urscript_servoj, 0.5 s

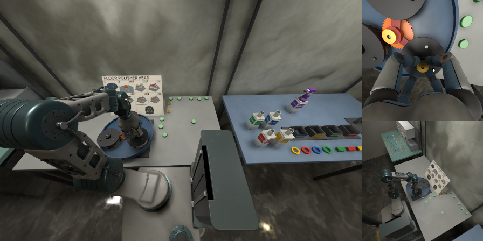R joints 10 83 -3 133 0 50 117, 210 -292 135, 0 1 -100, -86 51 0, 22, tips 0 -21 156, 21 0 156, 0 21 157, -20 0 157. Torso joints 577. Base. Head -90 52. Camera -60 88 742, 0 -62 -79, -100 0 0
servoj([0.1735, 1.4513, -0.0489, 2.3165, -0.0012, 0.8812, 2.0483])
rq_move(219)
set_thumb([0.000, -0.021, 0.156])
set_index([0.021, 0.000, 0.156])
set_middle([0.000, 0.021, 0.157])
set_ring([-0.020, 0.000, 0.157])
set_torso([0.577])
set_base([0.000, 0.000, 0.0000])
set_head([-1.5688, 0.9060])

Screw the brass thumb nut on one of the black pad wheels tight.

servoj([0.1819, 1.4399, -0.0549, 2.3203, 0.0007, 0.8831, 1.9559])
rq_move(194)
set_thumb([0.000, -0.030, 0.157])
set_index([0.030, 0.000, 0.157])
set_middle([0.000, 0.030, 0.157])
set_ring([-0.030, 0.000, 0.157])
set_base([0.000, 0.000, 0.0003])
set_head([-1.5667, 0.9057])
